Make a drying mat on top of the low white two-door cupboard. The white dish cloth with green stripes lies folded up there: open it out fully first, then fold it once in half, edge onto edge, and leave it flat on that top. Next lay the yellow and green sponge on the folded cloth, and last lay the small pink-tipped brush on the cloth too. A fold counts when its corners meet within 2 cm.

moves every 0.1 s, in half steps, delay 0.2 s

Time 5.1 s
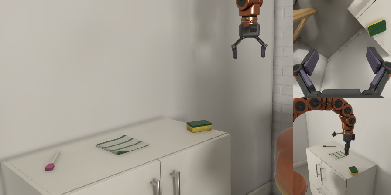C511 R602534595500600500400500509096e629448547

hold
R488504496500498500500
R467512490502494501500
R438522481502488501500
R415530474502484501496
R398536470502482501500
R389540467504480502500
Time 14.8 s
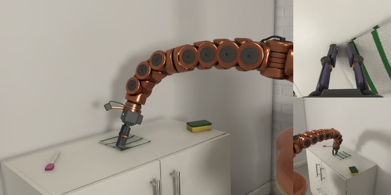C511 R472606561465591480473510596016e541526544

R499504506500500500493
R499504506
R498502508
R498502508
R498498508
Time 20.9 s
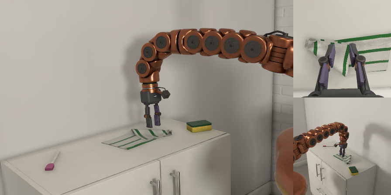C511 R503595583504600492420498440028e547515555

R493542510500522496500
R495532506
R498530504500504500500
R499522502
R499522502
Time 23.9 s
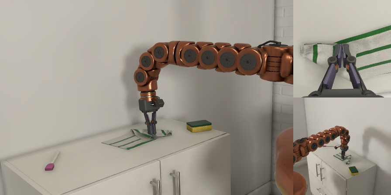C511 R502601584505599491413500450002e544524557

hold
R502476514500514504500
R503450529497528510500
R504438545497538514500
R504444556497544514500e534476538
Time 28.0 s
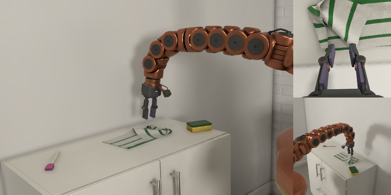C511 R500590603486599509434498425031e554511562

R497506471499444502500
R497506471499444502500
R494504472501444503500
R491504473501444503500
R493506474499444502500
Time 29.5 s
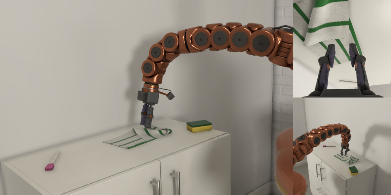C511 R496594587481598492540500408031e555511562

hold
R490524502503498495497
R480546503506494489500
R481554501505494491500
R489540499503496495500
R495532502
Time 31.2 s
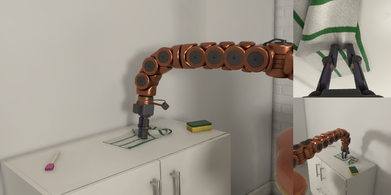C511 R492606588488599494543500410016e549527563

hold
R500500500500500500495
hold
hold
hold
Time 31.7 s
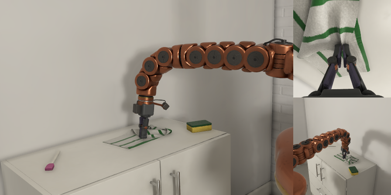C511 R492607588488599494543500410002e549527563

hold
R500498500
R498488499
R496478498
R496476495
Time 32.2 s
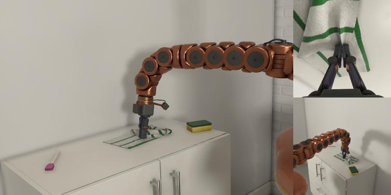C511 R492606588488599494543500410002e549526563

R497480496
R498488499
hold
hold
R500498500
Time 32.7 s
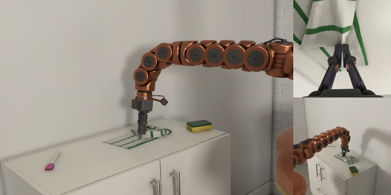C511 R491602587488599494543500410002e549525562

hold
hold
R517500489500482500500
R534500477500460500500
R547500470500448500500
R545500469500446500500e522458489
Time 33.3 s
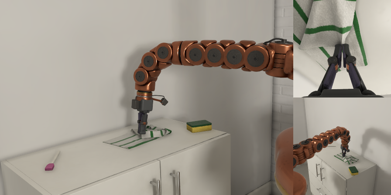C511 R494602586488599493551500414002e551520562

R550506469498444499500e517466489
R552508473498446499500
R556516475498446499500
R555516477500448500500
R551518479499452497500
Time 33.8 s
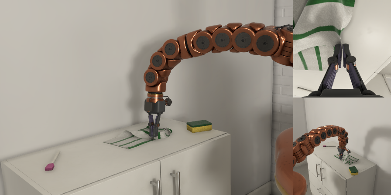C511 R508604577493599488588501453002e557511559

R543518482499460497500
R528510490498476499500
hold
hold
hold
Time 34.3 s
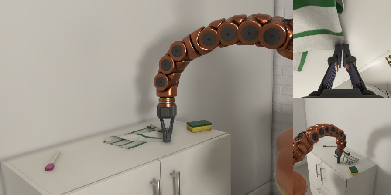C511 R517607574497599486598500479002e559509557

hold
R498504499500500500513
hold
hold
hold
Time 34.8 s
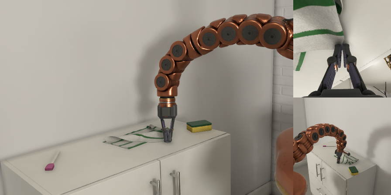C511 R517607574497599486598500480007e559509557

hold
hold
R498504499500502500515
hold
hold
hold
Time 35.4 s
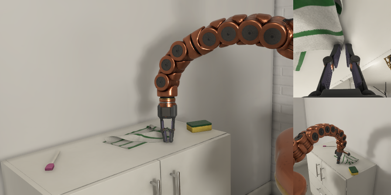C511 R517607574497599486598500479018e559509556

R497504501
hold
hold
R497504501500500500500
R497490501
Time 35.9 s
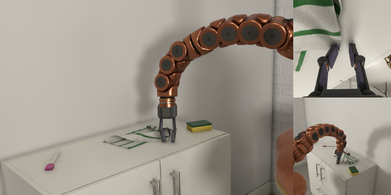C511 R517607574497599486598500479029e559509557

R495466502500500500503
R483448502502510501500
R469448504504524500500
R454460506506538501500
R442468508508548502500
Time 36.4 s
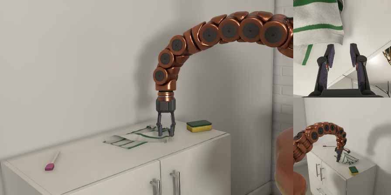C511 R512597574495599489595501469034e559504555

R435472512510554503497
R431472511510554503500
R433474512510554503496
R429482511510554503500
R433490508505554507500
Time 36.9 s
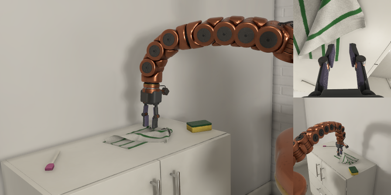C511 R497590577492600499573506432030e552507553

R435496509498552517500
R439502509492550520500
R439508509490548524500
R439516509489548526500
R437514508489548526500
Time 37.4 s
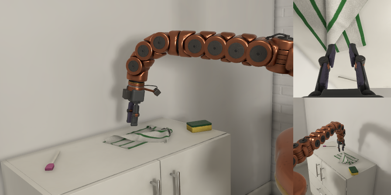C511 R480590580480598503533509406030e545518554

R439514509489548526500
R442518508488546523500
R451514508491538522500
R461510505493528517500
R480502503497516510500
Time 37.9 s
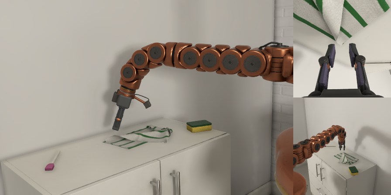C511 R464594582462592505490502400030e541528553

R490502502
hold
hold
hold
R487518502501500507507e497506496
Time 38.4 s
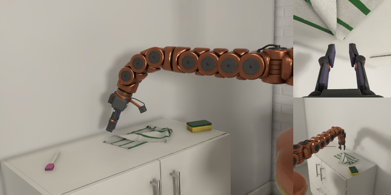C511 R461595583459591507483500401030e541530553

R476536503501500512510
R478544502502500510500
R487540502503500508500
R493532501
R497528501
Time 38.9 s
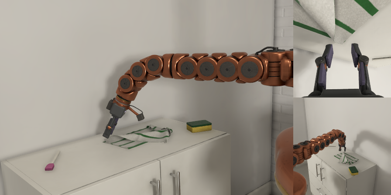C511 R457603583453588508483500401040e540536552

R500516500
hold
hold
R500500500500500500460
hold
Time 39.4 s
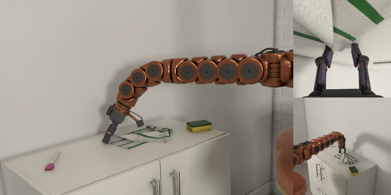C511 R457606583452588508483500401040e540538552

hold
hold
R500502500
hold
hold
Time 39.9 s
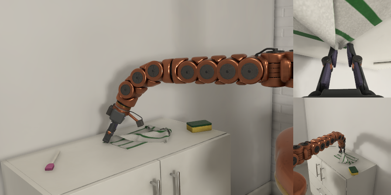C511 R457606583452588509483501401012e540538552

hold
hold
hold
R502500501
R504488500
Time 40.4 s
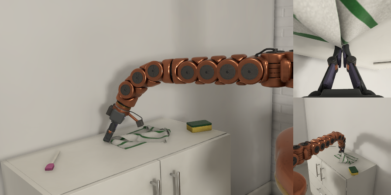C511 R457606583452588508483500401003e540538552

R504476500
R505470498
R505476498498500499500
R504486497
hold
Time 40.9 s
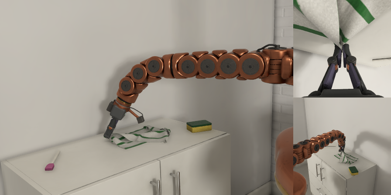C511 R458601583452588508483500401003e541532552

R500498500
hold
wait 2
R497512501
R495524502
R495530502
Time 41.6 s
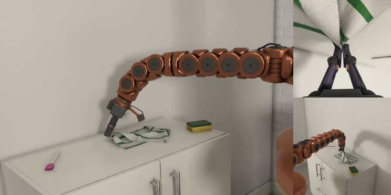C511 R458601583453588508483500401003e540533553

R496526503500500500511
R496512503
hold
hold
R503502499500500500516
